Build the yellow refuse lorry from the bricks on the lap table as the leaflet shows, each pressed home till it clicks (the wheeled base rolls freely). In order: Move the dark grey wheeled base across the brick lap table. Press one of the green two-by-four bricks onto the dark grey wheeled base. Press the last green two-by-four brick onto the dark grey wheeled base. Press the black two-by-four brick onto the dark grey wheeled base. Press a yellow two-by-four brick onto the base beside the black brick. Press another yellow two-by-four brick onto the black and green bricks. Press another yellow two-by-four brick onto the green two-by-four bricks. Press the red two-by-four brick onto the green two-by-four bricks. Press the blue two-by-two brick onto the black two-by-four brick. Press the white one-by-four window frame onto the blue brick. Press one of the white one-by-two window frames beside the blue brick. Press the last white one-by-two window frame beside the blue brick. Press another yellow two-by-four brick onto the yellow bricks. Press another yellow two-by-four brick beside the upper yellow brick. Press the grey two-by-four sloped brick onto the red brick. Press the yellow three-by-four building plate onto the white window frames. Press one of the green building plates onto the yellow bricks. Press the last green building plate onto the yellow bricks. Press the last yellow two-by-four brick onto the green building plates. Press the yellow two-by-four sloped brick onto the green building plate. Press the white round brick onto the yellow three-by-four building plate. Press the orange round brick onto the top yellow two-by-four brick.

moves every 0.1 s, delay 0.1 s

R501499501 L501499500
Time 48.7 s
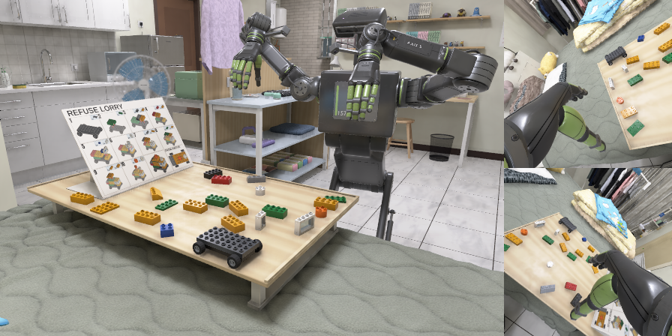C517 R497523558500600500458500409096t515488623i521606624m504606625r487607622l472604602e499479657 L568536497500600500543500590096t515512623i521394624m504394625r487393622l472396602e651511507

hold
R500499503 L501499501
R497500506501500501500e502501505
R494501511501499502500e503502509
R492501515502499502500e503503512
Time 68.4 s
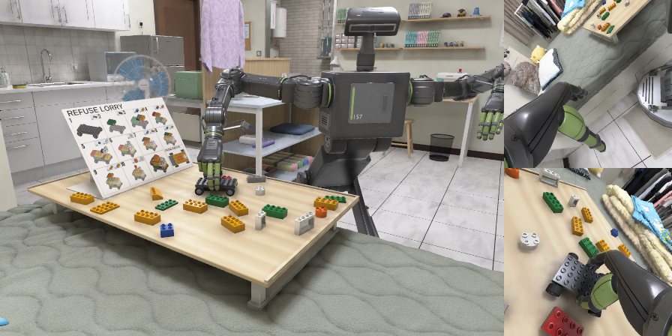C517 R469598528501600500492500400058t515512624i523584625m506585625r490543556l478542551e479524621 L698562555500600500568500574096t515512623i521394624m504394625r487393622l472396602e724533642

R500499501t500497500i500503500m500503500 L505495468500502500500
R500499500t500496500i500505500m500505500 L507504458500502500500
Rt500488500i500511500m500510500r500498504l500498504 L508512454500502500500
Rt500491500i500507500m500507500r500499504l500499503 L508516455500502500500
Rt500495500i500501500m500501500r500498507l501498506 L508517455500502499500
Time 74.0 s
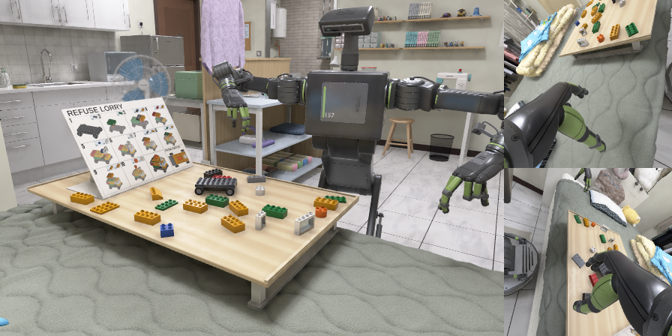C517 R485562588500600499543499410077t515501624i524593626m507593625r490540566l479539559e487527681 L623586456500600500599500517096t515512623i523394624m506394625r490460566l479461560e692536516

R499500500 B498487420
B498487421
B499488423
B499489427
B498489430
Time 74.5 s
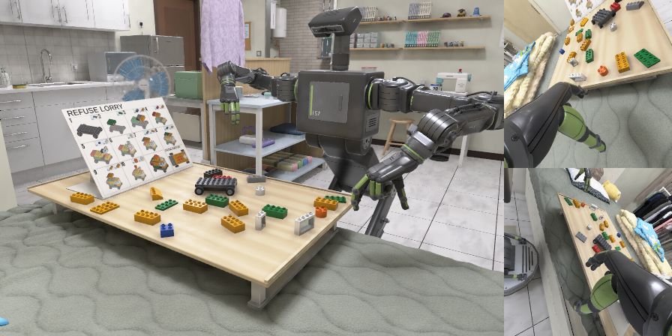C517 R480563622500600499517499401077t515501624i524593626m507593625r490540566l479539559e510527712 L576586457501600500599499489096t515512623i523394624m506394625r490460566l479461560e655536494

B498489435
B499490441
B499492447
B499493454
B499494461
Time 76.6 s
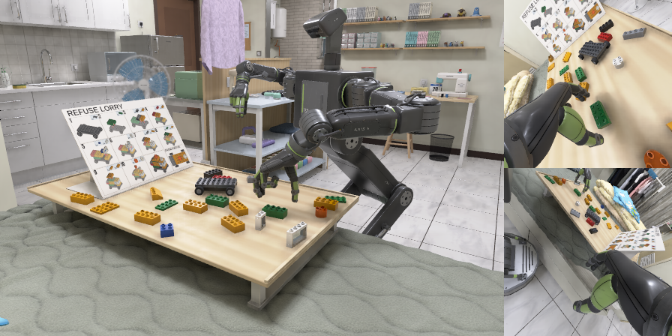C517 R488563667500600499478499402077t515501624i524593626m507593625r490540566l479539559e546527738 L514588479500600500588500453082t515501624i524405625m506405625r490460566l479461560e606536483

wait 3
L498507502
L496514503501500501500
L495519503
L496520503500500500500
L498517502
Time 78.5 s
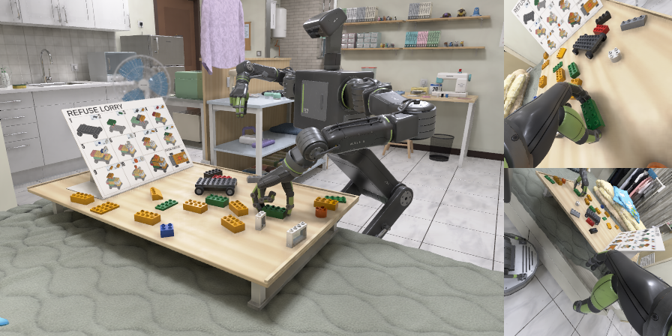C517 R488563667500600499478499402077t515501624i524593626m507593625r490540566l479539559e546527738 L512599480500600500588500453063t515492624i523414625m506414625r490460566l479461560e604540483

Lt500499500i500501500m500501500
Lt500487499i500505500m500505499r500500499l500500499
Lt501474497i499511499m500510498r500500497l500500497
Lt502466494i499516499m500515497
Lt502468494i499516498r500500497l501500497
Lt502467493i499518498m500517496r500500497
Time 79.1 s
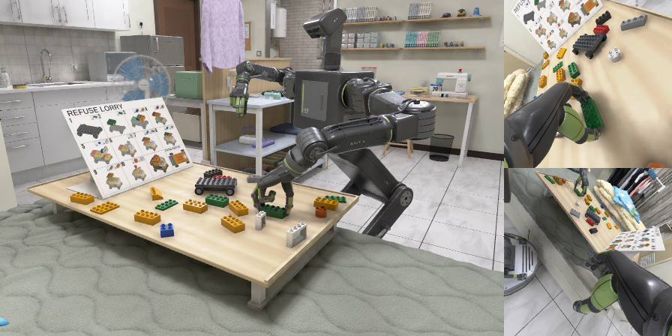C517 R488563667500600499478499402077t515501624i524593626m507593625r490540566l479539559e546527738 L512599480500600500588500453058t515489624i523416625m506416625r490460563l479461557e604540483

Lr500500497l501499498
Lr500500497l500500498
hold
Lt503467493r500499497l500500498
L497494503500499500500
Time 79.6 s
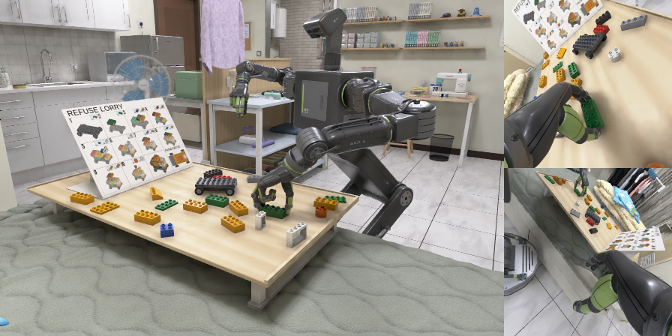C517 R488563667500600499478499402077t515501624i524593626m507593625r490540566l479539559e546527738 L512598480500600500588500453058t515489624i524416625m507416625r490460559l479460554e604540483

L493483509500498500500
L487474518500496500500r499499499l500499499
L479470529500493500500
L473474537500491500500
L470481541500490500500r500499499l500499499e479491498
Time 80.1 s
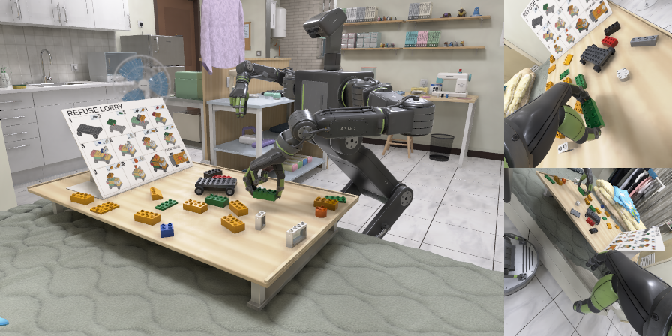C517 R488563667500600499478499402077t515501624i524593626m507593625r490540566l479539559e546527738 L505587490500600500592500460058t515489625i524416625m507416625r490459557l478459552e602537483

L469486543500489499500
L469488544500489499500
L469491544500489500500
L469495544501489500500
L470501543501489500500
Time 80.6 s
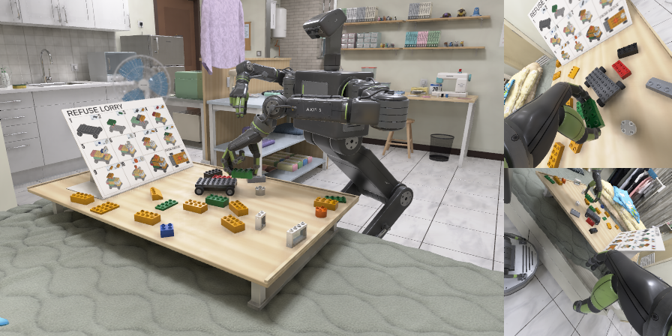C517 R487563667500600499478499402077t515501624i524593626m507593625r490540566l479539559e546528738 L489581514501600500598499479058t515489625i524416625m507416625r490458556l478458551e585534483

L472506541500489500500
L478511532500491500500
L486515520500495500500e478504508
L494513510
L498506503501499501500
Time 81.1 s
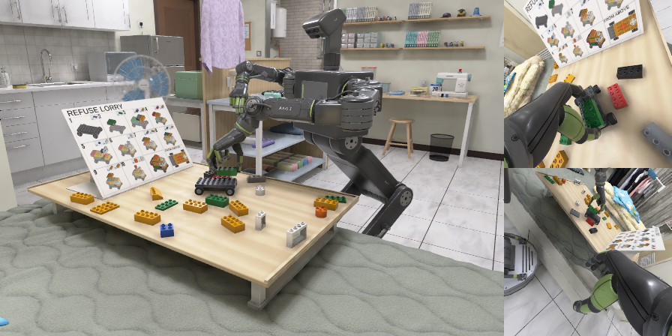C517 R487563668500600499478499402077t515501624i524593626m507593625r490540566l479539559e546527738 L477586532502600501600498494058t515489625i524416625m507416625r490458556l478458551e566536488

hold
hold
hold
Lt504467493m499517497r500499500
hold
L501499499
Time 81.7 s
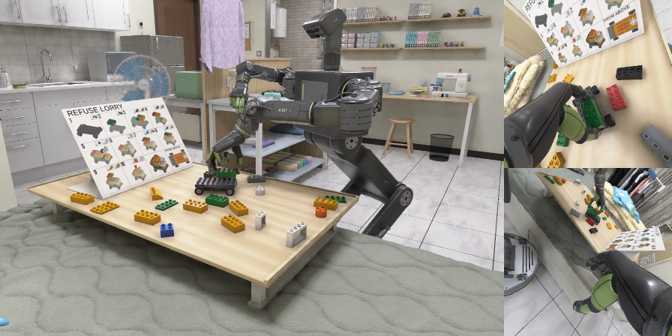C517 R487563667500600499478499402077t515501624i524593626m507593625r490540566l479539559e546527738 L477587532502600502600498495058t515489625i524416625m507416625r490458556l478458551e565536489

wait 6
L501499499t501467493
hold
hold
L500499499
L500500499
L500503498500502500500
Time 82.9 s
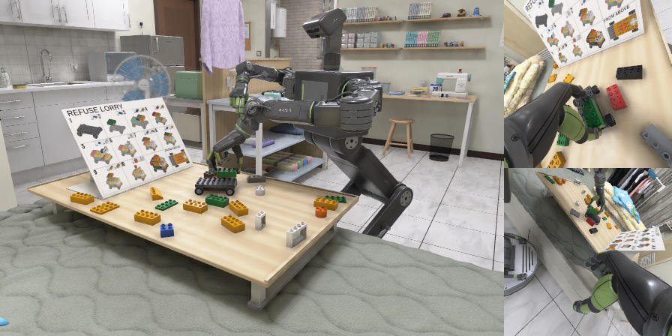C517 R487563667500600499478499402077t515501624i524593626m507593625r490540566l479539559e546527738 L477587532502600502600498495058t517489625i524416625m506416625r490457556l478458551e565536488

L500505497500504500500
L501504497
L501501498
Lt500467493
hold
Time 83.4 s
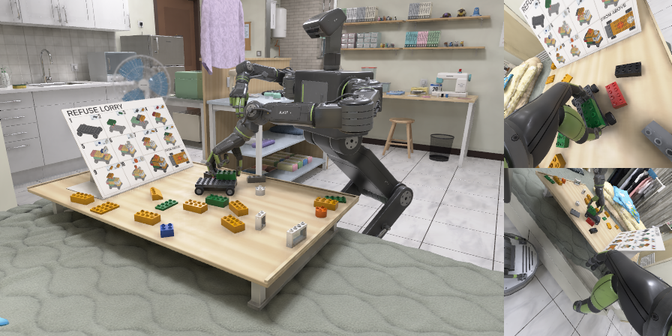C517 R487563667500600499478499402077t515501624i524593626m507593625r490540566l479539559e546527738 L477589531502600501600498491058t517489625i524416625m506416625r490457556l478458551e566537488

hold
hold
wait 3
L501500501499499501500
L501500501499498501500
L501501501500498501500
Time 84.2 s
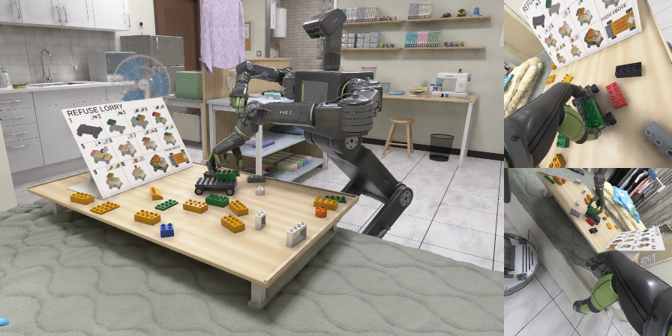C517 R487563667500600499478499402077t515501624i524593626m507593625r490540566l479539559e546527738 L477589531501600501600499492058t515489625i524416625m506416625r490457556l478458551e566537488

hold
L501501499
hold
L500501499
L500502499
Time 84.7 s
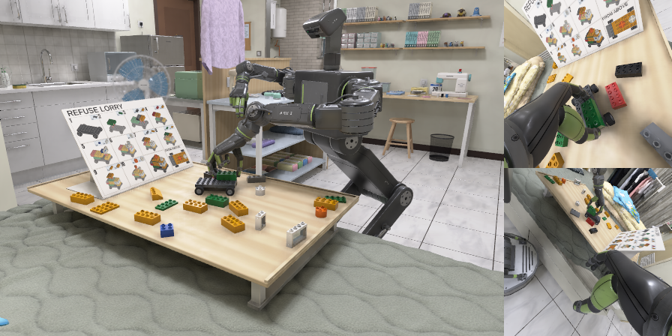C517 R487563667500600499478499402077t515501624i524593626m507593625r490540566l479539559e546527738 L477589532500600501600500494058t515489625i524416625m506416625r490457556l478458551e566538488

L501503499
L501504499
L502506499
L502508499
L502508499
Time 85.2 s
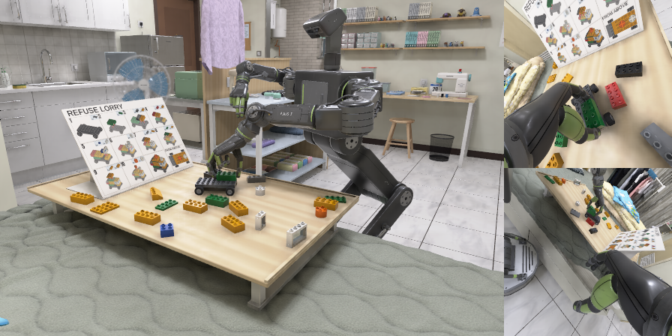C517 R488563668500600499478499402077t515501624i524593626m507593625r490540566l479539559e546527738 L477590532500600501600500494058t515489625i524416625m506416625r490457556l478458551e566538488

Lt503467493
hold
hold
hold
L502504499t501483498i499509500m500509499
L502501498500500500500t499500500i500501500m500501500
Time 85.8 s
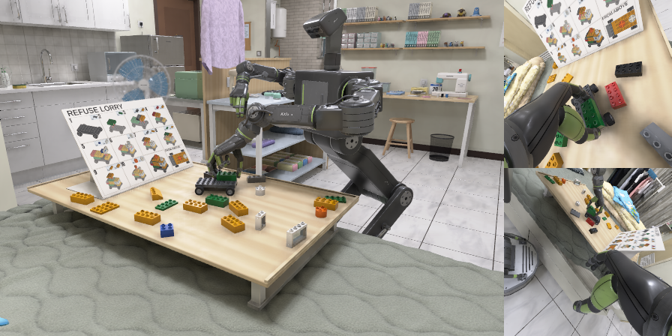C517 R488563668500600499478499402077t515501624i524593626m507593625r490540566l479539559e546527738 L477590532499600501600501494058t515489624i524416625m506416625r490457556l478458551e566538488

L501500498t500502500i500498500m500498500
Lt500503500i500496500m500496500
Lt500508500i500492500m500492500r500501502l500501501
L500500499t500507500r500502504l500500503
Lt500503500i500499500m500498500r500501503l500501503
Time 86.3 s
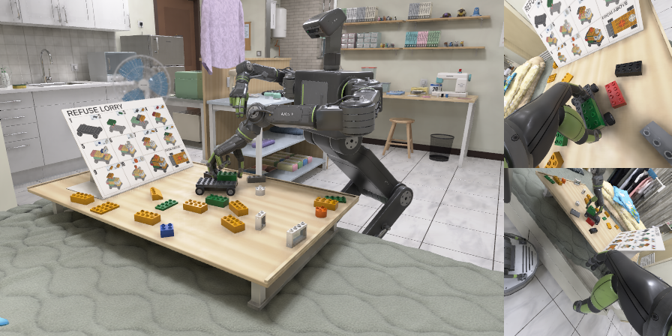C517 R487563667500600499478499402077t515501624i524593626m507593625r490540566l479539559e546527738 L477590531499600501600501494068t515494625i524411626m506411626r490457556l478459551e567538488

L500498500t500499500m500502500r500501506l501502506
L500492499
L500485499t500495500i500505500m500505500r500501505l501501505
L500484500t500489500i500511500m500512500
L500487500499501500500t500489500i500511500m500512500r500500502l500500501
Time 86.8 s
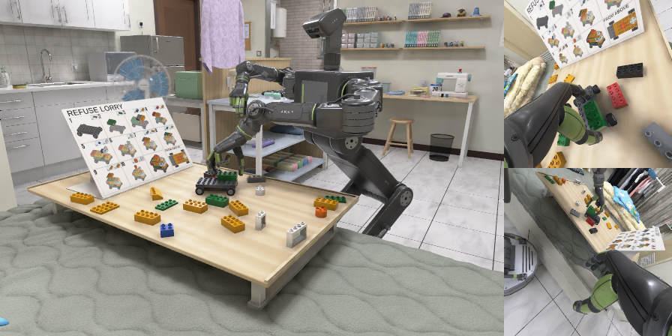C517 R487563667500600499478499402077t515501624i524593626m507593625r490540566l479539559e546527738 L477587531499600501600501494070t515496625i524411626m506411626r490460564l479461559e567537488

L500492501t500490500i500511500m500512500
Lt500490500i500512500m500511500
Lt500490500i500506500m500506500
Lt500499500i500501500m500501500
Lt500493498i500506499m500506498r500500499l500500499
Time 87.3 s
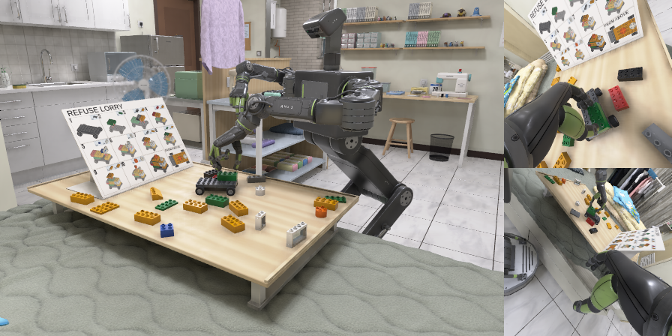C517 R487563667500600499478499402077t515501624i524593626m507593625r490540566l479539559e546527738 L477584532499600500600501493035t515479625i524429626m506429626r490460566l479461560e566535488

Lt500497500i500503500m500502500r499500500l501500500
Lt501489498i499505499m500505499r500500499l500500499
Lt500500501i500499500m500498500r500500501l500500501
hold
hold
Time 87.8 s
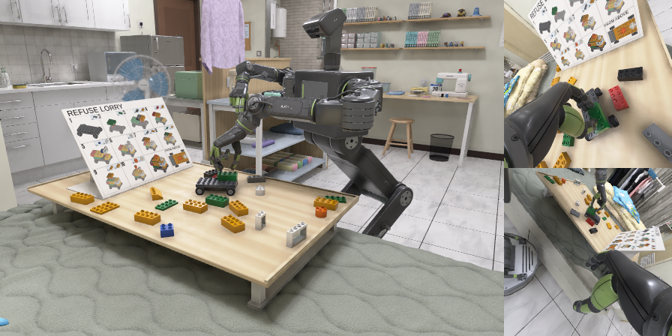C517 R487563667500600499478499402077t515501624i524593626m507593625r490540566l479539559e546527738 L477584532499600500600501493023t516471624i523433625m506433625r490460566l478461559e566535488

hold
Li500499500
L500502499
L501505499
L501507500
L501507500
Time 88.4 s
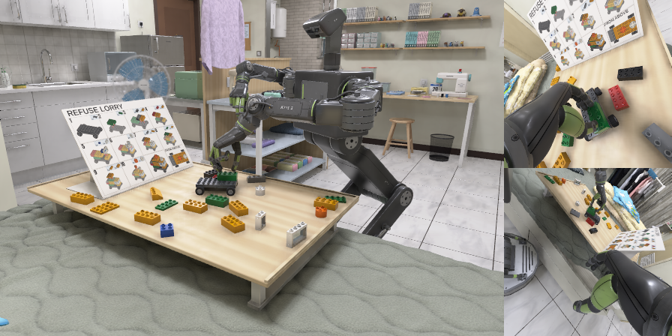C517 R487563667500600499478499402077t515501624i524593626m507593625r490540566l479539559e546527738 L477585532499600500600501493029t515475625i524431625m506431625r490460567l478461560e566536488

L501507500e500500500
L502510499
L503513499
L503515498t501501500
L503516498m500500501
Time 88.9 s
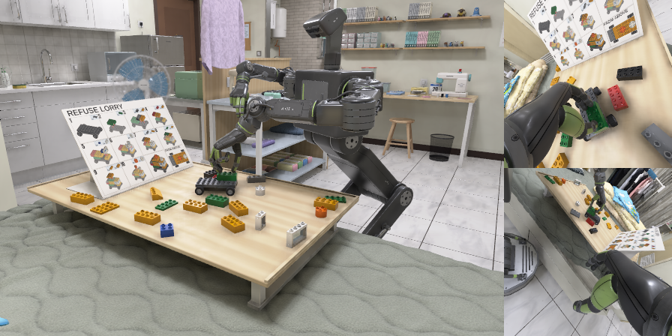C517 R488563668500600499478499402077t515501624i524593626m507593625r490540566l479539559e546527738 L477586532498600500600502493029t514475625i523431625m506431625r490460567l478461560e567536488

L503517498i501500501
L504518498t501501500
L504518499501501498500
hold
L503518499t501501501
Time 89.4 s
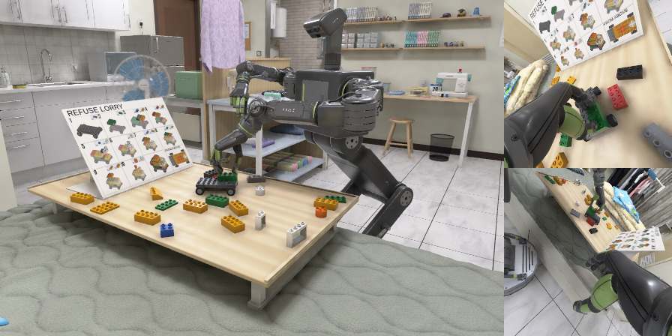C517 R488563668500600499478499402077t515501624i524593626m507593625r490540566l479539559e546527738 L477586532497600500600503493029t515475624i524431625m506431625r490460567l478461560e567537488

L503518499500500498500
Lt502502501
hold
hold
hold
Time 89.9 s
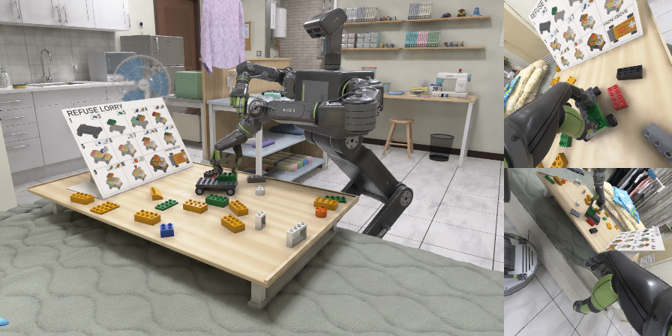C517 R488563668500600499478499402077t515501624i524593626m507593625r490540566l479539559e546527738 L477586532497600500600503493029t515474624i524431626m506431625r490460567l478461560e567537488

L503512499500500499500t502505501i500498500m501498500
L502507498
L501503498500500500500t502505502
L500500499t502505502i500497501
L500496499t501504501m499500500
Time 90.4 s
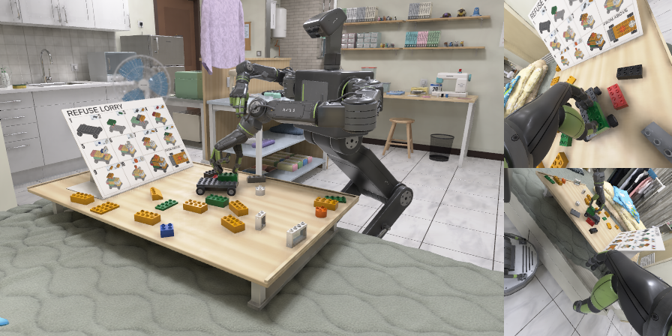C517 R487563668500600499478499402077t515501624i524593626m507593625r490540566l479539559e546527738 L478586531497600500600503493032t515477624i524430625m507429625r490460567l478461560e568537488

L500492498500501501500i500501500
L499485493500503501500t500499499
L497482486500505500500t499502499i500496499m500496500
L495484473500509499500t499514499i500483500m500484500
L493490462500514499500t499521500i500477500m500477500
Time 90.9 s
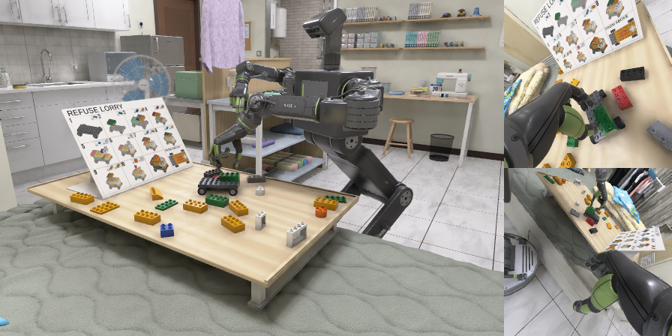C517 R487563668500600499478499402077t515501624i524593626m507593625r490540566l479539559e546527738 L477581529497600499599503489036t516480625i524429626m506428625r490460567l478461560e569534487

L491496457500516499500
L491503457500516498500
L492510461500515499500
L493515466499514499500
L496516476499510499500
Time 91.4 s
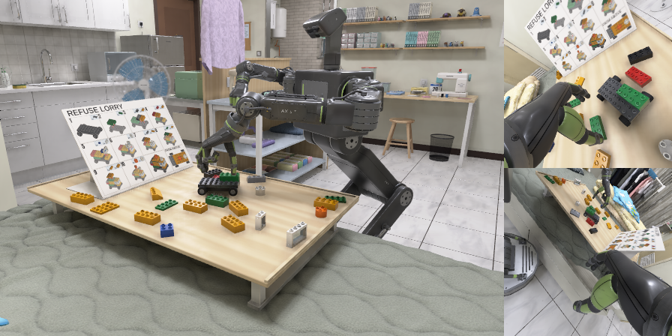C517 R487563667500600499478499402077t515501624i524593626m507593625r490540566l479539559e546527738 L472580507499600501592501462080t515501625i524406626m506406625r490460567l478461560e568536487

L498514487499505500500
L500509495
L500502499
hold
hold
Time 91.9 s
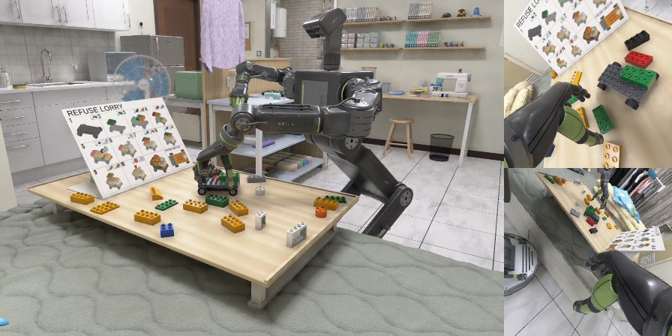C517 R487563667500600499478499402077t515501624i524593626m507593625r490540566l479539559e546527738 L471586500500600499588500453080t515501625i524406626m506406625r490460567l478461560e566540489

hold
hold
L500506500501501500500
L500513501
L500515501e498504501
L500514500500501499500e498501501
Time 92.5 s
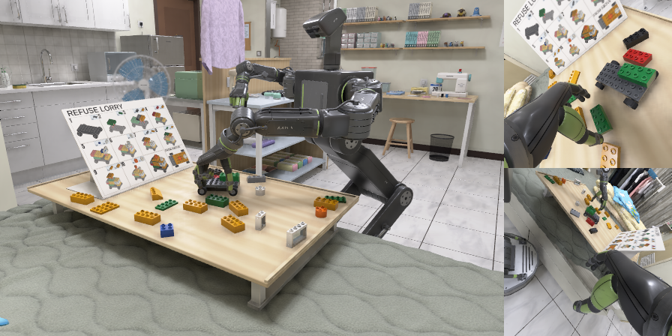C517 R487563667500600499478499402077t515501624i524593626m507593625r490540566l479539559e546527738 L470590501500600500588500452080t515501625i524406626m506406625r490460567l478461560e565541489

L500514500e498506502
L501515500500500500500e500507501
L500512500e500505501
L501511499
L501505500
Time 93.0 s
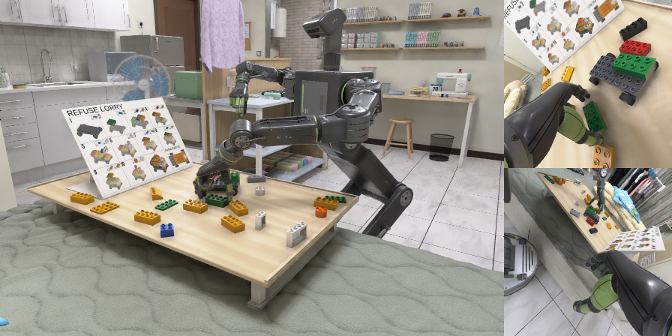C517 R487563667500600499478499402077t515501624i524593626m507593625r490540566l479539559e546527738 L470597501500600500588500452080t515501625i524406626m506405625r490460567l478461560e564544490

L501502500
hold
Lt500496500i500504500m500505500
hold
Li500504500m500505500
Lt500497500i500504500m500505500
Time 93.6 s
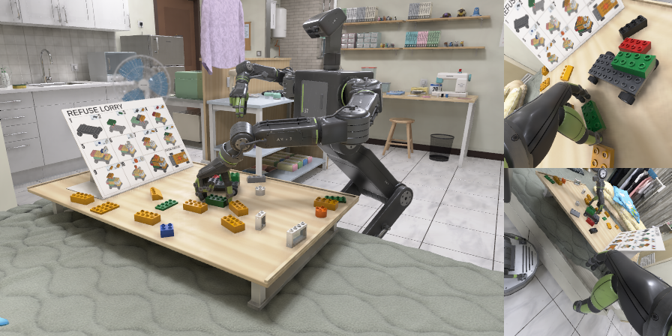C517 R487563667500600499478499402077t515501624i524593626m507593625r490540566l479539559e546527738 L470598501500600500588500452074t515498625i524409626m506409625r490460567l478461560e564544490

Lt500497500i500504500m500505500
Lt500497500i500504500m500505500
Lt500497500i500504500m500505500
Lt500497500i500504500m500505500
Lt500497500i500504500m500505500
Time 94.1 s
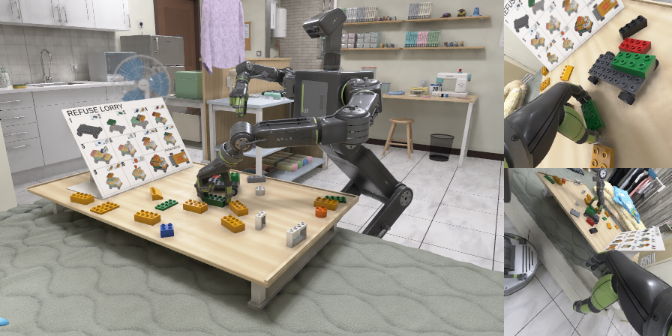C517 R487563667500600499478499402077t515501624i524593626m507593625r490540566l479539559e546527738 L470598501500600500588500452064t515494625i524415626m506416626r490460567l478461560e564544490

Lt500502500i500505500m500500499
Li500505500m500499500
Lt500493500i500502500m500504499r500500499l501500499
Lt501478498i499506499m500510498r500500497l501500497
Lt502467495i499512498m500515496
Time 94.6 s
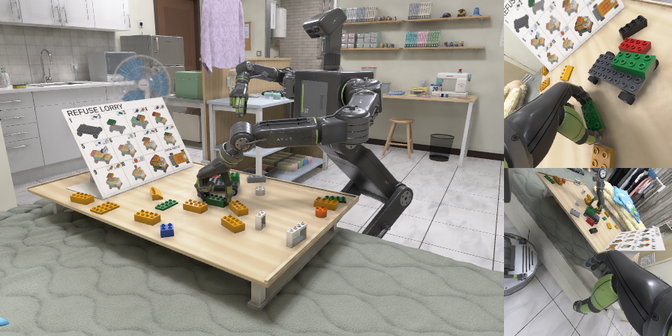C517 R487563667500600499478499402077t515501624i524593626m507593625r490540566l479539559e546527738 L470598501500600500588500452062t515495625i524419626m506418625r490460566l479461560e564544490

Lt502467495i499515498m500516496r500500497l501500497
Lt502467494i499517497m500518495r500500497l501500497
Lr500500497
Lm499518496r500500497l500500498
Li498516498r500500497l500500498
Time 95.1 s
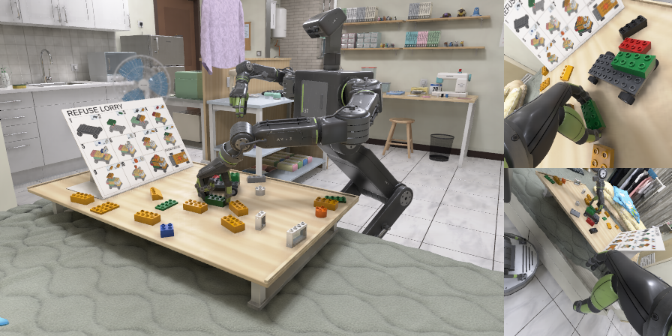C517 R487563667500600499478499402077t515501624i524593626m507593625r490540566l479539559e546527738 L470598501500600500588500452058t516492624i524419625m507420625r490460561l479461555e564544490

L500498500
L500489500r500499497l500499498
L501478500
L502468504500497500500
L504462511500494500500
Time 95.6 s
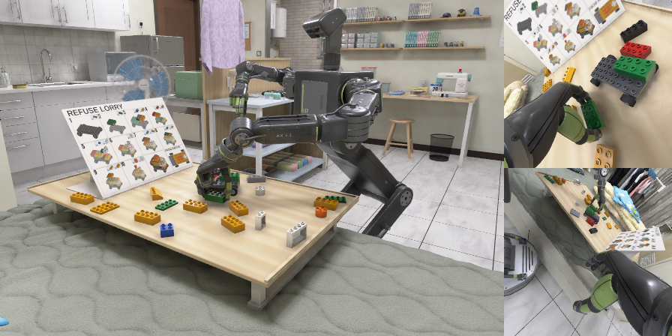C517 R487563667500600499478499402077t515501624i524593626m507593625r490540566l479539559e546527738 L470594501500600500588500452058t516492624i524419625m506420625r490459557l479460552e565543489

L507467520500490500500r499499499l500499499
L509475526500486500500e513481494
L510483529500484499500
L510489529500484499500t501467494r500498499l500499500
L509497528501485500500
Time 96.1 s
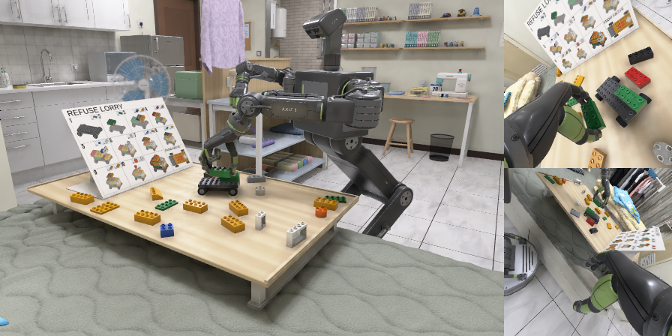C517 R487563667500600499478499402077t515501624i524593626m507593625r490540566l479539559e546528738 L474579512501600500596499471058t516492624i524419625m506420625r490458556l478459551e570533487

L508505523501487499500
L506511515501492499500
L503512508500496500500
L502508503500498500500
hold
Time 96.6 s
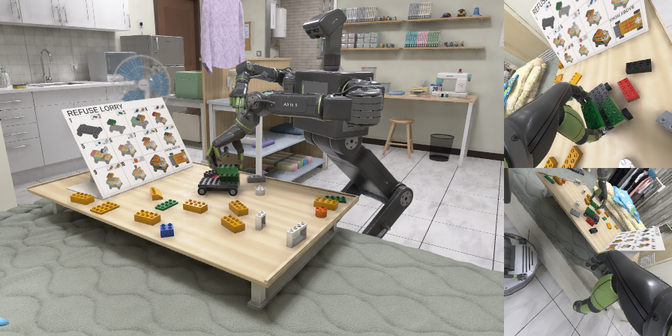C517 R487563667500600499478499402077t515501624i524593626m507593625r490540566l479539559e546528738 L478582523502600500600498490058t516492624i524419625m506420625r490457556l478458551e570533487

L500500500
hold
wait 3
L500506499500500501500
L500513500
L501515500
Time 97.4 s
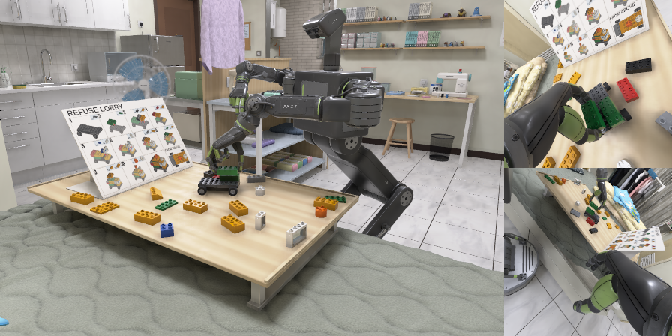C517 R487563667500600499478499402077t515501624i524593626m507593625r490540566l479539559e546528738 L478584523501600500600499491058t516492624i524419625m506420625r490457556l478458551e570533487

L501512500
L501506500
hold
hold
Lt500467494
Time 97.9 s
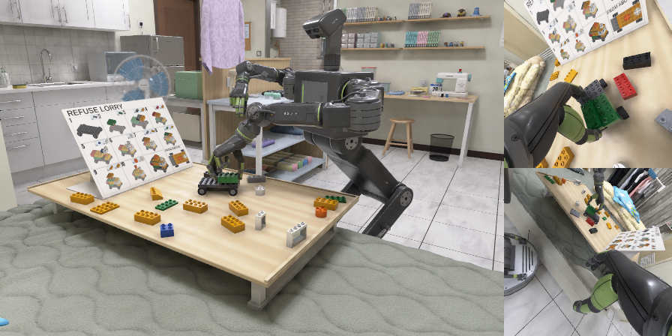C517 R487563667500600499478499402077t515501624i524593626m507593625r490540566l479539559e546528738 L478589523501600500600499491058t516492624i524419625m506420625r490457556l478458551e570536487

hold
hold
hold
L500500500499500501500
L500501500498500501500
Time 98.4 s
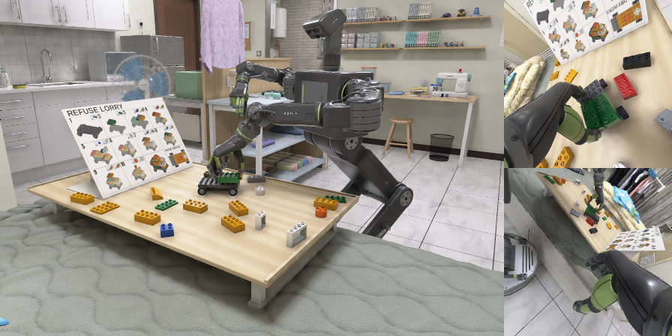C517 R487563667500600499478499402077t515501624i524593626m507593625r490540566l479539559e546528738 L478589523501600500600499491058t514492624i524419625m506419625r490457556l478458551e570536487

L500502500
hold
L501501500
L501502500
L501503499
